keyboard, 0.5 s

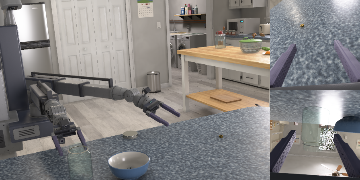R -257 466 1102, 40 35 -85, 91 0 43, 80. L 134 473 1392, 74 38 -56, -66 19 -73, 80. Camera 1451, -2 23 97, 100 7 0

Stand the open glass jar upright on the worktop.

esc
